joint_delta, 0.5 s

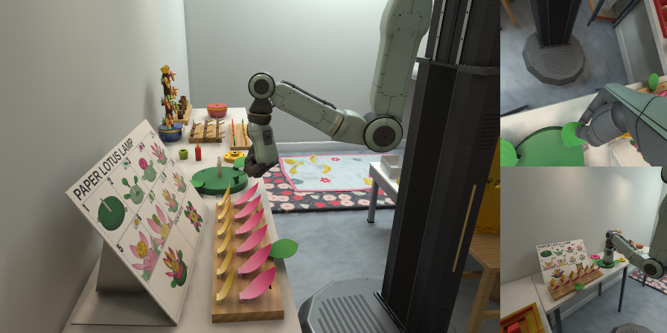R joints 17 -3 120 6 -113 -138, 429 -124 77, 40 -45 -80, -39 71 -59, 0, tips 20 46 149, 22 63 150, 8 53 80, -13 50 71. Torso joints 650. Base. Camera 624 878 517, -18 -91 -38, -98 19 0

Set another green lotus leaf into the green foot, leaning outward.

R495488479498533501501t501505499i501495498m500500500r500500500
